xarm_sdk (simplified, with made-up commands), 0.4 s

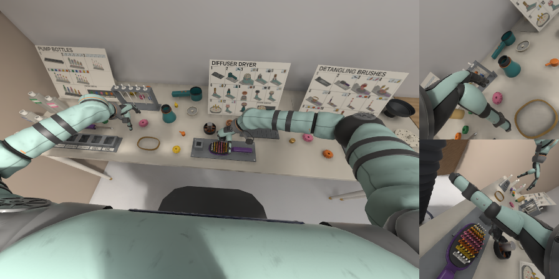R 413 -37 92, 0 0 -100, 3 100 0, 0, tips 104 16 35, 16 28 63, 5 29 62. L 454 381 176, -1 0 -100, -100 2 1, 81, tips 13 10 103, 18 -89 104, 3 -89 105. Base. Camera 75 6 694, 50 3 -87, 7 -100 0
right.set_servo_cartesian([413.1, -37.0, 92.3, 180.0, -0.2, 178.5])
right.set_gripper_position(4)
right.move_thumb(103.5, 15.9, 34.8)
right.move_index(16.2, 28.4, 62.6)
right.move_middle(4.6, 29.4, 62.2)
left.set_servo_cartesian([454.3, 381.1, 175.8, 179.3, -0.1, -91.0])
left.set_gripper_position(850)
left.move_thumb(12.7, 10.3, 103.3)
left.move_index(17.8, -89.0, 104.3)
left.move_middle(3.4, -89.5, 105.3)
base.move(0.0, 0.0, 0.0)

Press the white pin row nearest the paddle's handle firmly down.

right.set_servo_cartesian([409.4, -50.3, 80.8, 180.0, -0.2, 178.5])
right.move_thumb(103.8, 15.9, 34.9)
right.move_middle(4.8, 29.2, 62.6)
left.set_servo_cartesian([454.3, 381.1, 175.8, 179.3, 0.0, -91.0])
base.move(0.1, -0.1, 0.0)
